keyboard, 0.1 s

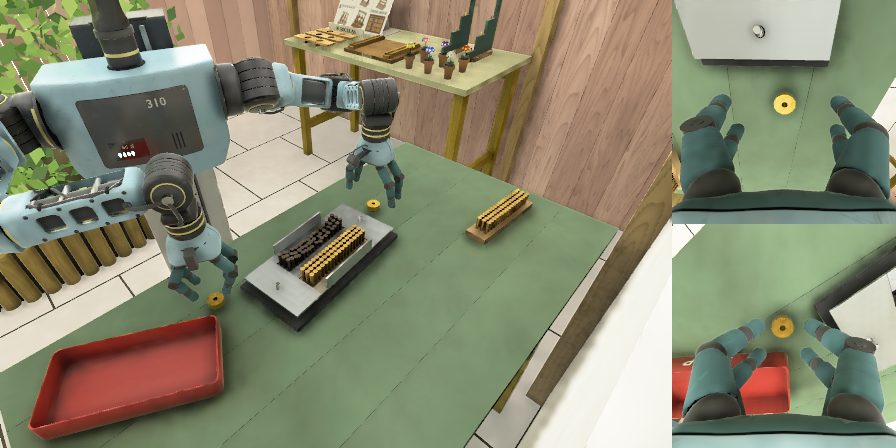R -243 520 462, 2 100 2, 98 -3 22, 40, tips 19 -27 131, 19 29 131, -19 27 131, -19 -29 131. L 72 518 742, 0 100 -1, -77 0 64, 104, tips 19 56 131, 19 -63 131, -19 -55 131, -19 64 132. Base. Camera 582, -2 64 77, 100 3 0

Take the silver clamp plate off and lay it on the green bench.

R> a1 r8 s1 i3 e4 l2 x3 L> a8 r7 s12 k3 j2 x3 index 0 2 0 ring 0 -2 0
